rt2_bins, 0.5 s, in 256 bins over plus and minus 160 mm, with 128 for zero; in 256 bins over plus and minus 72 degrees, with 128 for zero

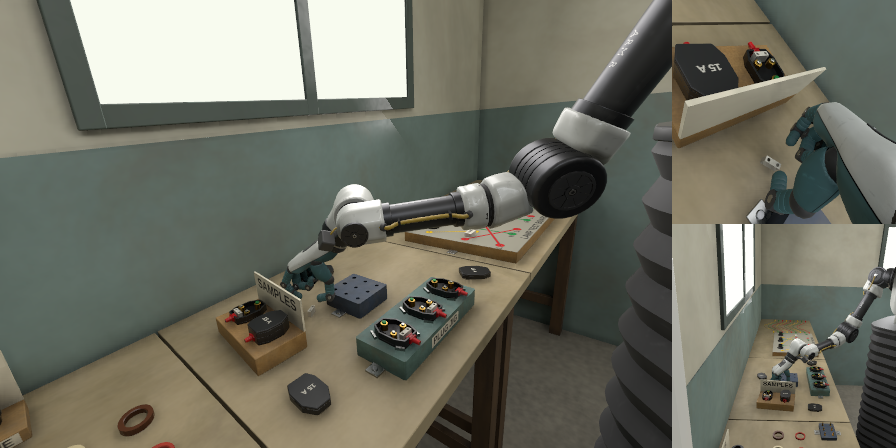R 524 -392 29, 0 0 -100, 94 -35 0, 20, tips 17 23 107, 17 71 108, 7 44 74, -10 40 66, -21 39 60. Base. Camera 451 198 375, 1 -95 -30, -100 2 -9

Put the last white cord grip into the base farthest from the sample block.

0 128 128 112 128 128 128 227 129 133 128 129 121 128 128 128 128 128 128 128 128 128 128 128 128 128
